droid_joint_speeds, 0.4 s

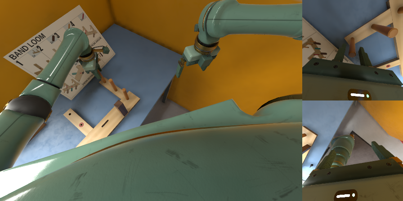R joints 83 68 -90 131 112 -102 95, 349 -258 231, -2 0 -100, 1 -100 0, 110. L joints 55 12 -48 64 81 -118 -25, 555 153 107, 0 0 -100, -99 17 0, 40. Torso joints 413. Base. Camera 110 4 628, 37 -13 -92, -30 -95 2

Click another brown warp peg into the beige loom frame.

[0.00, 0.00, 0.00, 0.00, 0.00, 0.00, 0.00, 0.00, 0.02, 0.02, 0.01, 0.07, 0.08, -0.10, 0.08, 0.64, 0.000, 0.000, 0.000, 0.000]
